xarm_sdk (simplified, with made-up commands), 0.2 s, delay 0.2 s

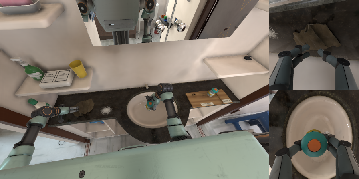R 441 -181 906, 2 25 -97, 100 0 2, 36, tips 0 -28 145, 12 25 146, -12 25 146. L 506 435 883, 47 -22 -85, 21 97 -14, 21, tips 0 18 143, 12 -20 145, -12 -20 145. Base. Camera 125 -8 1604, 57 -8 -82, -14 -99 0
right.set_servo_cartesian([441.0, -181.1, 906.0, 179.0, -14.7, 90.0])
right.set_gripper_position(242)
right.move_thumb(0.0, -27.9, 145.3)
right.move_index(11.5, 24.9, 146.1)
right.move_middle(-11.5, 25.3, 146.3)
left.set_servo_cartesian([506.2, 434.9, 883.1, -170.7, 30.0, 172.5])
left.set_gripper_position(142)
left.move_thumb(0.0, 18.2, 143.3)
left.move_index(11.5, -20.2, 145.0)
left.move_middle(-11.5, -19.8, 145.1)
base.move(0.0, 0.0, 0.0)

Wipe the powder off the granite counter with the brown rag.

right.set_servo_cartesian([440.5, -180.2, 942.4, 179.4, -14.8, 90.2])
right.set_gripper_position(142)
right.move_thumb(0.0, -2.8, 136.8)
right.move_index(11.5, 6.8, 140.1)
right.move_middle(-11.5, 5.3, 139.4)
left.set_servo_cartesian([510.3, 442.4, 879.7, -170.1, 30.5, 173.3])
left.set_gripper_position(200)
left.move_thumb(0.0, 24.2, 145.3)
left.move_index(11.5, -23.2, 146.0)
left.move_middle(-11.5, -22.8, 146.1)
